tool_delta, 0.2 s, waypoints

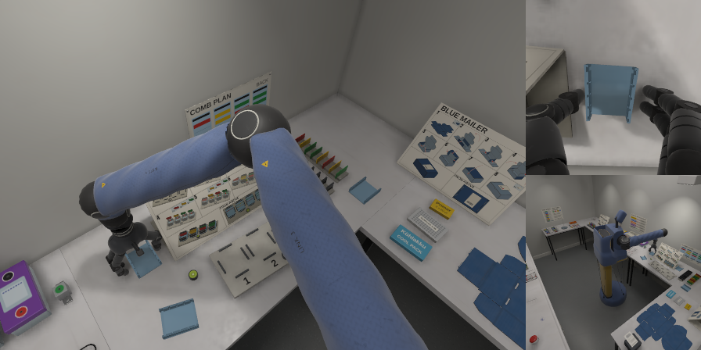R -357 969 443, 0 100 0, -77 0 -64, 95, tips 0 -60 177, 15 58 178, -15 58 178. Base. Camera 1001, 4 77 64, 100 -5 0

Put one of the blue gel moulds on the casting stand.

R500500500500500500497t500504500i500497500m500497500 B500500500
